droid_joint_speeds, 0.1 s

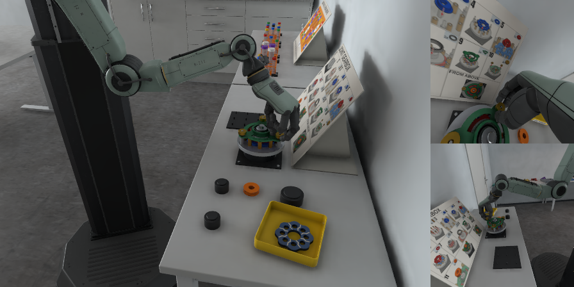R joints -74 15 94 -22 -79 37, 296 550 107, 0 0 -100, 81 59 0, 17, tips 18 39 148, 31 74 150, 8 75 150, -13 49 78. Torso joints 730. Base. Camera 1046 167 603, -81 20 -54, 25 97 -2

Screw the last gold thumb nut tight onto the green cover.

[-0.24, 0.28, -0.41, -0.59, -0.61, 1.39, 0.99, 0.000, 0.000, 0.000, 0.000, 0.000, 0.000, 0.000, 0.000, 0.000, 0.000, 0.001, -0.019, 0.000, 0.000, 0.000, 0.00]
